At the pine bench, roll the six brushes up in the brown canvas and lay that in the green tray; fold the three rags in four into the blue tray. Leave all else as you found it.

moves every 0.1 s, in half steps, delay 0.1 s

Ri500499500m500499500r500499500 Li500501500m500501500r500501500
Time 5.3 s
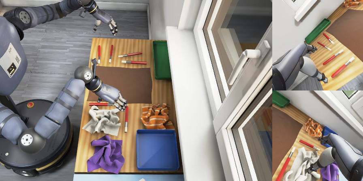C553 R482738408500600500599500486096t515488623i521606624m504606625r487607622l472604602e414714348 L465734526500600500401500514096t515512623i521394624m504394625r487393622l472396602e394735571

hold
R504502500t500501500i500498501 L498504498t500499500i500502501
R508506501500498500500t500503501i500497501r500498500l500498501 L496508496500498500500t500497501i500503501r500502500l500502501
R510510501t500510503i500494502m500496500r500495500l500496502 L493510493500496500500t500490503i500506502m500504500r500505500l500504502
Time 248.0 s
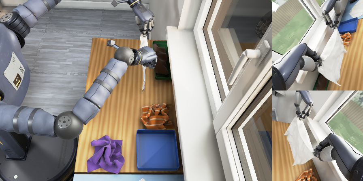C553 R519702439518597519568474569000t516542624i519553626m504546625r488546622l472548610e452682348 L518701488515598486430521569000t516461625i522449626m504453626r487453622l473451609e421669536

hold
hold
hold
hold
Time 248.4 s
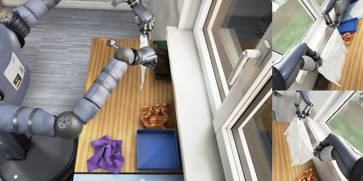C553 R519702439518597519568474569000t516542624i519553626m504546625r488546622l472548610e452682348 L518701488515598486430521569000t516461625i522449626m504453626r487453622l473451609e421669536

hold
hold
hold
hold
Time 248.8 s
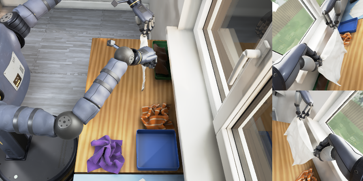C553 R519702439518597519568474569000t516542624i519553626m504546625r488546622l472548610e452682348 L518701488515598486430521569000t516461625i522449626m504453626r487453622l473451609e421669536

hold
hold
hold
hold
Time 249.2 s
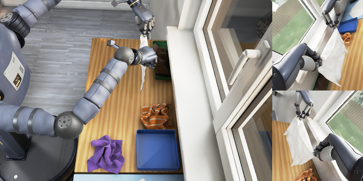C553 R519702439518597519568474569000t516542624i519553626m504547625r488546622l472548610e452682348 L518701488515598486430521569000t516461625i522449626m504453626r487453622l473451609e421669536

hold
hold
hold
hold
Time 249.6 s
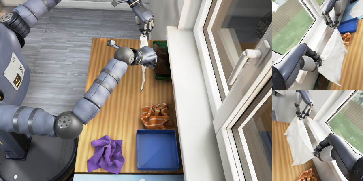C553 R519702439518597519568474569000t516542624i519553626m504547625r488546622l472548610e452682348 L518701488515598486430521569000t516461625i522449626m504453626r487453622l473451609e421669536

hold
hold
hold
hold
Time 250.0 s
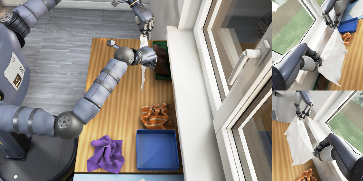C553 R519702439518597519568474569000t516542624i519553626m504547625r488546622l472548610e452682348 L518701488515598486430521569000t516461625i522449626m504453626r487453622l473451609e421669536

hold
hold
hold
hold
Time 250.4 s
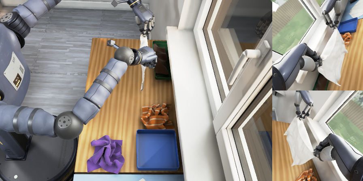C553 R519702439518597519568474569000t516542624i519553626m504547625r488546622l472548610e452682348 L518701488515598486430521569000t516461625i522449626m504453626r487453622l473451609e421669536

hold
hold
hold
hold
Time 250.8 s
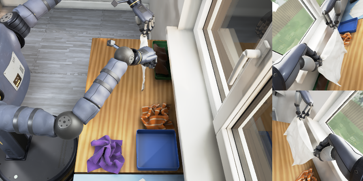C553 R519702439518597519568474569000t516542624i519553626m504547625r488546622l472548610e452682348 L518701488515598486430521569000t516461625i522449626m504453626r487453622l473451609e421669536

hold
hold
hold
hold
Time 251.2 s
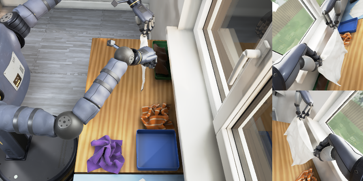C553 R519702439518597519568474569000t516542624i519553626m504547625r488546622l472548610e452682348 L518701488515598486430521569000t516461625i522449626m504453626r487453622l473451609e421669536

hold
hold
hold
hold
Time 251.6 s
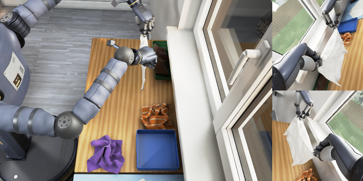C553 R519702439518597519568474569000t516542624i519553626m504547625r488546622l472548610e452682348 L518701488515598486430521569000t516461625i522449626m504453626r487453622l473451609e421669536

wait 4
R498502498 L500504500
R498504498 L498510500498500500500
R498508498502500498500 L496518500
R496512500 L496526500498498498500
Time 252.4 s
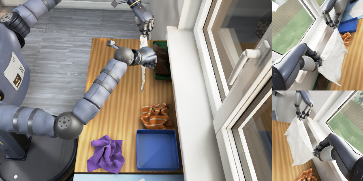C553 R519703439518597519568474569000t516542624i519553626m504547625r488546622l472548610e452682347 L518702488515598485430521568000t516461625i522449626m504453626r487453622l473451609e421670537

R494516499504500496500e498506486 L498530500
R494516499 L496532500498500498500
R490516499504500498500 L492530499498500498500
R484518500504500496500 L486528500498500496500
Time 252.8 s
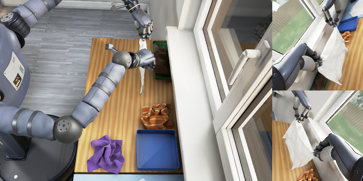C553 R518706439520596521567471568000t516542624i519553626m504546625r488546622l472548610e452684345 L518709488516597484430523568000t516461625i522449626m504453626r487453622l473451609e420673538

R474518499504498496500 L476526501496500496500e476508519
R466518498504498496500 L470520499496500496500
R462518498504500496500 L466518500496500496500
R458520499504500498500 L462520500496500496500
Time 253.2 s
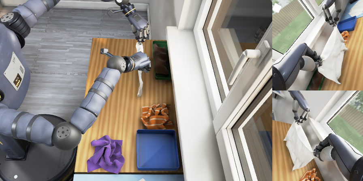C553 R513710439523594524565467568000t516542624i519553626m504546625r488546622l472548610e451687340 L513714488519596482430526567000t516461625i522449626m504453626r487453622l473451609e415675542

R458522499506500497500 L460520500496500496500
R456524499506500495500 L460522500496500496500
R454528499504500496500 L460524498498500496500
R453534497504500496500e489526477 L458528499498500496500
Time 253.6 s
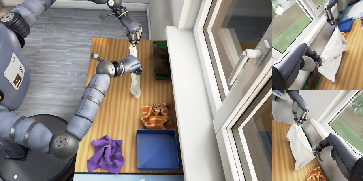C553 R504714439526593527564462567000t516542624i519553626m504546625r488546622l472548610e449692334 L505719488522595478431530566000t516461625i522449626m504453626r487453622l473451609e407679547

R453536497506500495500e487530475 L456532499
R453536497506500495500 L454532499498502498500
R452538499506500495500 L456532499496502498500
R452538499506500495500 L456534501496500498500
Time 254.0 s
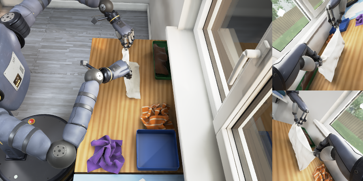C553 R493722438530590530563457565000t516542624i519553626m504546625r488546622l472548610e446699329 L495726488524594477432533566000t516461625i522449626m504453626r487453622l473451609e398682551

R452536499504500496500 L456534499498500498500
R451536497504500496500 L454534499498500498500
R451538497506498495500 L456532499498500498500
R454538499506498495500 L456530499498500498500
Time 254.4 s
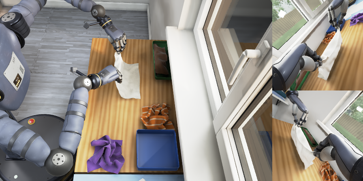C553 R483730438533588534561453563000t516542624i519553626m504546625r488546622l472548610e442710326 L485733488525593475433536565000t516461625i522449626m504453626r487453622l473451609e389686554

R456536499504500498500 L458530499498500498500
R456534499504500498500e481536494 L458530501498500498500
R456532499504500496500e479536492 L460528500498500498500
R458530499504500496500e475540495 L460528498498500498500
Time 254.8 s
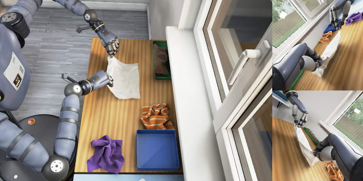C553 R473738438536586537560449562000t516541624i519553626m504546625r488546622l472548610e438719324 L476740488527593473433538564000t516461625i522449626m504453626r487453622l473451609e381688556

R458532499504500498500e473540495 L460528498
R458532499504500498500e473538495 L460528498498502498500
R458532499504500496500e471538495 L460526498
R458532499504500496500e469540495 L460528500498500498500
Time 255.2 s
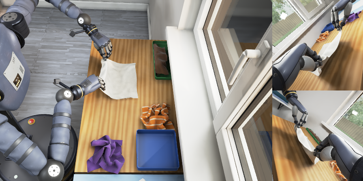C553 R463745438538584539558445560000t516541624i519553626m504546625r488546622l472548610e432728323 L467746487528592472434540564000t516461625i522449626m504453626r487453622l473451609e374689556

R458530499504500496500e467538496 L460526500
R458528499504500496500e465536496 L460526498498500498500
R460526498506500495500e465534496 L462522498
R462524498 L464516500
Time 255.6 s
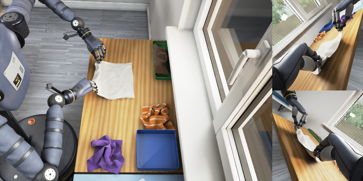C553 R454751438541581542556442558000t516541624i519553626m504546625r488546622l472548610e425736322 L458752487530591471434542563000t516461625i522449626m504453626r487453622l473451609e367689556

R464520498504500496500 L464514500
R464518500506500495500 L464512498e463510494
R462518500506500495500 L464512498
R464516498506500495500 L466512500
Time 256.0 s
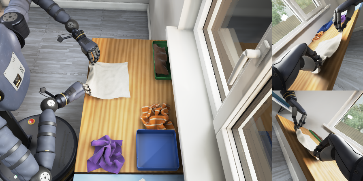C553 R446756437543578545554438556000t516541625i519553626m504546625r488546622l472548610e417743321 L450756487530591470435542563000t516461625i522449626m504453626r487453622l473451609e359691556

R466516498506500495500 L466512500
R468516500 L470510499
R476512501502500498500 L476506499
R486506500502500498500 L486504500
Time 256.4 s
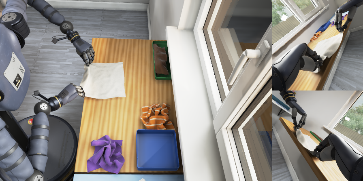C553 R438760437546575547553434554000t516541625i519552626m504546625r488546622l472548610e409748321 L442758487530591470435542563000t516461625i522449626m504453626r487453622l473451609e351693554

R494504499
hold
L500500500
hold
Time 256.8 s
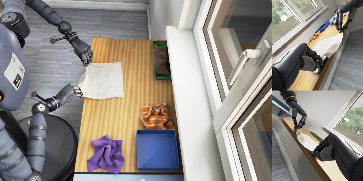C553 R436760437547575548552433554000t516541625i519552626m504546625r488546622l472548610e407750320 L441759487530591470435542563000t516461625i522449626m504453626r487453622l473451609e349693554

hold
Le494506499
Le483520496
R500500500 Le483530492
Le479530492
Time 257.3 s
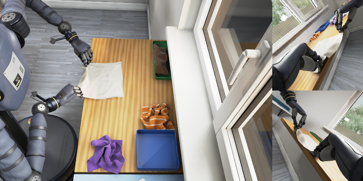C553 R436761437547575548552433554000t516541625i519552626m504546625r488546622l472548610e407749320 L441759487530591470435542563000t516461625i522449626m504453626r487453622l473451609e348695553

Le479536488
Le476548483
Le474552481
Le475556477
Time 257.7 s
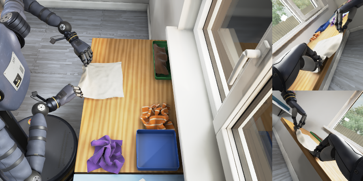C553 R436760437547575548552433554000t516541625i519552626m504546625r488546622l472548610e407749320 L441759487530591470435542563000t516461625i522449626m504453626r487453622l473451609e343703550

Le482540482
hold
hold
L500502502500498500500
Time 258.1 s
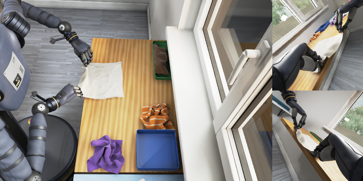C553 R436760437547575548552433554000t516541625i519552626m504546625r488546622l472548610e407749320 L441759487530591470435542563000t516461625i522449626m504453626r487453622l473451609e340711547

R502502500502500500500 L502502502500494500500
R504504500502500498500 L502506502500488500500
R504504498502500498500 L504508502502484500500e505472511
R504504498504500498500 L504510502502482500500e512466515
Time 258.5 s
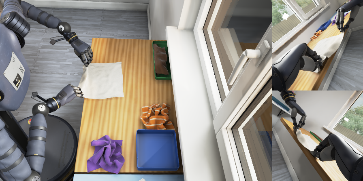C553 R437761437547574548552433553000t516541625i519552626m504546625r488546622l472548610e407749320 L441759487531591472431542559000t516461625i522449626m504453626r487453622l473451609e340710547

R504506500 L506510501500482498500e515470512
R504504500502498498500 L506508501500486498500e513474513
R502502500 L502504500500488500500e513480509
R502504500 L502504502500490500500e511484507
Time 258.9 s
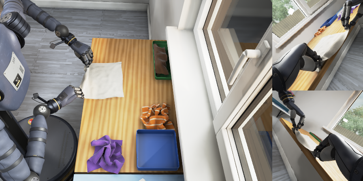C553 R438762437548572550550431552000t516541625i519552626m504546625r488546622l472548610e406749319 L442762488535591476425542551000t516461625i523449626m504453626r487453622l473451609e343703550

R502502500502500500500 L504504502500490500500e515486506
R502502500 L502506502500490500500t505460478e515486506
R502504500502500498500 L502506500500490500500e517484508
L502506502500490500500e523482508
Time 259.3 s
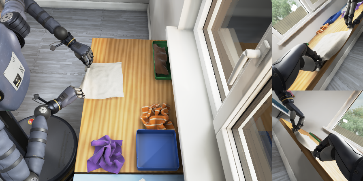C553 R438762437548572551550430552000t516541625i519552626m504546625r488546622l472548610e405749319 L443763488537591479421542545000t516460625i523448626m504452626r487453622l473451609e346700552

R502502498 L504504502500490500500e523484508
L504506502502488500500e527482509
R502500500e504498500 L504508502502484500500e537480510
R502502500502500500500e504498500 L504506500498486498500i495526487e531484509
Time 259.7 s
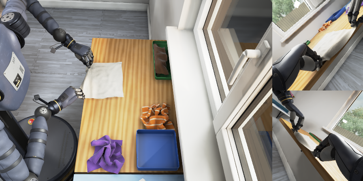C553 R438763437549571551549430551000t516541625i519552626m504546625r488546622l472548610e405750319 L444764489538591483418542539000t516460625i523448626m504452626r487453622l473451609e351696554

L504502500498492498500
L502500502500496498500t504467483i496521490m501508494r500499500l500498500
L498500500500498498500t501481493i497511495m501503497r500498500l500497500e500500500
L496502502498500496500t500502499i499495499m500490499r500490500l499490500e498496500
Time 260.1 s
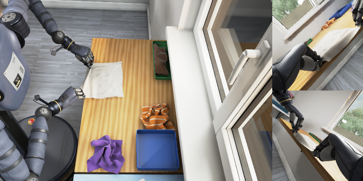C553 R439763437549571551549429551000t516541625i519552626m504546625r488546622l472548610e405749318 L444765489540590485416543533000t516460625i523448626m504452626r487452622l473451609e355694555

L496502502497500494500t500502500i499498499m500494500r500495500l499492500e494500499
L496500504497500492500t500509500i500493498m500489499r501493499l500489500e494498499
L494500505497500492500i499493499m500495500r500496500l500497500e494496499
L492502505497500492500t500511500i500489500m500490500r501492499l500491500e496496498
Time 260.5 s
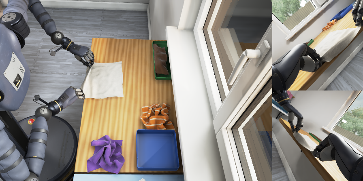C553 R439763437549571551549429551000t516541625i519552626m504546625r488546622l472548610e405749318 L444765489544588483418547532004t515462624i521444625m504444625r487446622l472441609e354694555

L494502505497500492500t500503500i500496501m500497501r500494500l500496500e498496500
L492502505497500492500t500509500i500492500m500490500r500490500l500489500e500494500
R500498500 L492502505497500492500t500502500i500498500m500497500r500494501l500496500e498492502
L490502505497500492500t500510500i500491500m500490500r500489500l500490500e500494500
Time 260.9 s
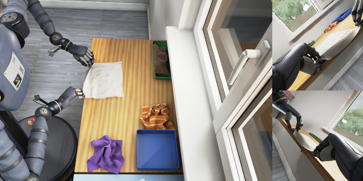C553 R439763437549571551549429551000t516541625i519552626m504546625r488546622l472548610e405749318 L442765490549585481421553531021t515471624i521435625m504435625r488437621l472433609e353693554

L490502505497500492500t500502500i500498500m500498500r500496500l500498500e500496500
L492502505497500492500t500510500i500491500m500491500r500490500l500491500e504494502
L492502505497500492500t500502500i500498500m500499500r500498500l500498500e508494501
L492502505497500492500t500510500i500491500m500491500r500490500l500491500e510496501
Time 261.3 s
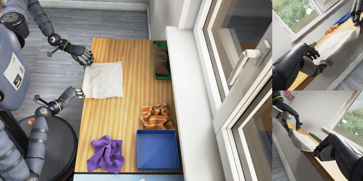C553 R439763437549571551549429551000t516541625i519552626m504546625r488546622l472548610e405749318 L441765491554581479424558529035t515478624i521428625m504428625r488428622l472425610e353691555

L494502503497500494500t500508500i500493500m500492500l500493500e510498501
Li500493500m500493500r500493500e506498501
hold
hold
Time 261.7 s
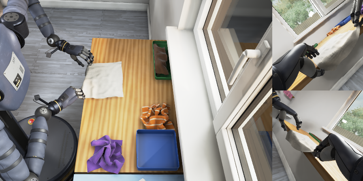C553 R439763437549571551549429551000t516541625i519552626m504546625r488546622l472548610e405749318 L440766492558579478427562528054t515488624i521419625m504418625r488418622l472416610e355690555

L498500500
hold
hold
hold
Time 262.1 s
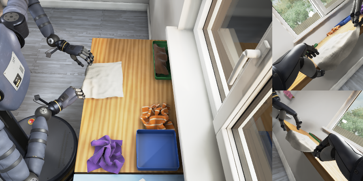C553 R439763437549571551549429551000t516541625i519552626m504546625r488546622l472548610e405749318 L439766492558579478427562528056t515489624i521418625m504418625r488417622l472416610e355690555

hold
hold
hold
hold
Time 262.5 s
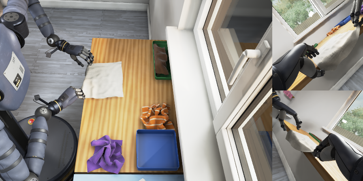C553 R439763437549571551549429551000t516541625i519552626m504546625r488546622l472548610e405749318 L439766492558579478427562528056t515489624i521418625m504418625r488417622l472416610e355690555

hold
hold
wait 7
Rt501517493i501487495m500497498r500502500l500502500 L504498500502500504500
R498502498t500509496i502493497m500502499r500504500l500504500 L506494501503500508500e498494500
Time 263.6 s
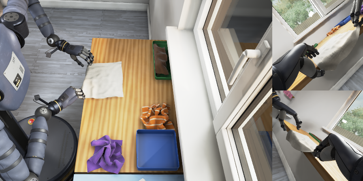C553 R439763437549571551549429551000t516541625i519552626m504546625r488546622l472548610e405749318 L439766492558579478427562528056t515489624i521418625m504418625r488417622l472416610e355690555

R496502496500502498500t499494499i502509500m500514500r500510500l499511500 L508490503506500513500e494490499
R495502494t499499500i501502500m500508501r500507500l500506500 L510488503508500517500e492486501
R493500495498502500500t499490500i500511499m500515500r500513500l499512500e496500498 L512484501506500519500e502482500
R491500495t499494500i500504499m500505500r500506500l500506500e500500500 L512486503506500521500e512478503
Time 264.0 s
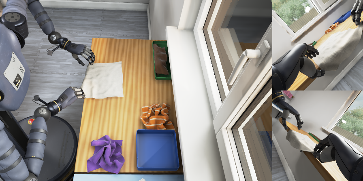C553 R438763436550570551549429550003t516539624i521557626m504556625r488554622l472557610e404749318 L441764493550585481421553531056t515489624i521418625m504418625r488417622l472416610e354688555

R491494493496504502500t500488500i500511499m500511500r500509500l500511500e498502500 L514488500508500521500
R491490491494506505500t500496500i500503500m500502500r500504500l501504500e498502500 L516488500508496521500l500499500
R491488493495508507500t500490500i500509500m500509500r500510500l501509500e503504506 L518488500506494519500
R495486494493510507500t500496500i500503500m500503500r500505500l500504500 L522492502506492519500m500499500
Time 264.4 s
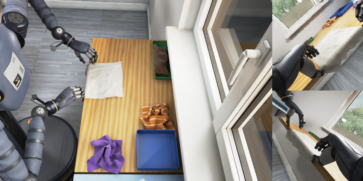C553 R436762435550573548552431551022t515529624i521565625m504565625r488564622l472567610e404750318 L444761493536593487413538532056t515489624i521418625m504418625r488417622l472415610e358683555

R504482500489512511500t500489500i500511500m500511500r500511500l500511500 L525494503506490519500
R515480504488516515500t500497500i500503500m500503500r500504500l500504500 L524494501504488520500t500501500i500499500r500499500
R519478508486520520500t500491500i500509500m500509500r500509500l500510499 L522494502504488518500
R519480508484520522500t500497500i500503500m500503500r500503500l500503499 L520496502504488518500
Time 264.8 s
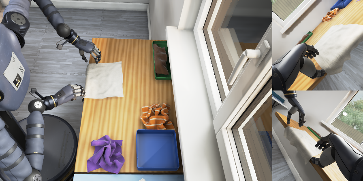C553 R437759434547580537562440550039t515520624i521574625m504574625r488574622l472576610e407752324 L448760494522597493407523527057t515489624i521418625m504417625r488417622l472414610e365684556

R521480508484520522500t500492500i500507500m500508500r500507500l500507500 L520496500502486516500
R527482509486520522500t500497500i500502500m500503500r500503500l500502500 L518496500499484512500
R533490510488522521500t500495500i500505500m500505500r500505500l500504500 L516498500499482508500
R537498510490524521500e527500563 L516498500499482508500
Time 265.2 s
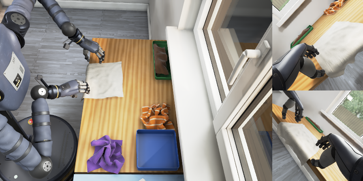C553 R442755435537590521578457545051t515514624i521580625m504580625r488580622l472583609e414755340 L452759494511599495402512518058t515490624i521417625m504417625r488416622l472414610e371687556

R541504510492524523500m500502500e524496558 L518496500499482508500
R545506511494524523500m500501500r500501500l500502500 L518498500499482506500
R547508511496526523500t500499500 L516498500499482506500
R547508509497526525500 L514498500499482506500
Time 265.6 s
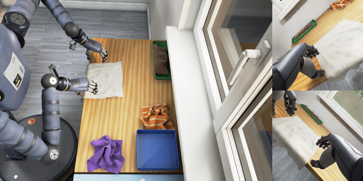C553 R450756437523597510591475531056t515511624i521583625m504583625r488583622l472585609e419754353 L456759494506600496400506504058t515490624i521417625m504417625r488416622l472414610e377691556

R545508509497526525500 L512498501498486504500
R543508509498524522500r500501500 L508500501498492504500
R533506506500518516500 L502500502500496502500
R521504504501512510500
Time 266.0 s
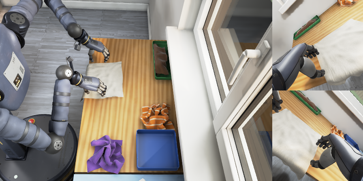C553 R459758439506600505599493513057t515511624i521583625m504583625r488583622l472586609e421753365 L458759494502600495400502493058t515490624i521417625m504417625r488416622l472414610e381693556

R510500501
L500500498
R500500500500500500500
hold
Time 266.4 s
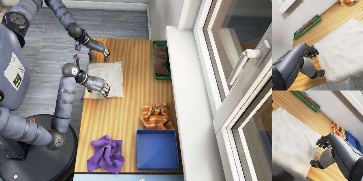C553 R462758439502600505600498508057t515511624i521583625m504583625r488584622l472586609e422752367 L458759494502600495400502493058t515490624i521417625m504417625r488416622l472414610e381693555

hold
R500504500 L500502500
R500508500 L500506500
R502512500 L500512498
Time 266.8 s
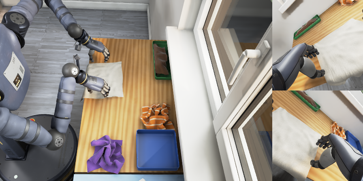C553 R462759440502600505600498508057t515511624i521583625m504583625r488584622l472586609e422752367 L458759494503600495400502493058t515490624i521417625m504417625r488416622l472414610e381693555

R502516500498500500500 L498518498
R500520500 L498520500502498502500
R500520500 L500518500
R500518500 L500518498
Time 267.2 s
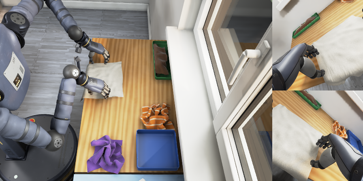C553 R462763440501600504600498508057t515511624i521583625m504583625r488584622l472586609e420753367 L458763494502600496400501492058t515490624i521417625m504417625r488416622l472414610e382695555

R500518502 L500518498
R500514502498498500500e501500494 L500514500
R500510500e504498496 L500508500
Re502500498
